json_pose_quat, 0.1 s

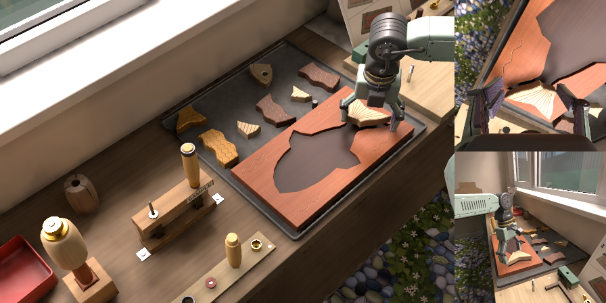R 639 -28 53, 10 -6 -99, 50 87 0, 95. Base. Camera -25 446 876, 63 -14 -76, -29 -95 -7
{"arm": {"position": [0.639, -0.028, 0.053], "rotation": [0.058, 0.258, 0.964, -0.014], "gripper": 0.095}, "base": [0.000, 0.000, 0.000]}

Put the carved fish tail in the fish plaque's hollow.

{"arm": {"position": [0.638, -0.028, 0.049], "rotation": [0.062, 0.258, 0.964, -0.016], "gripper": 0.090}}
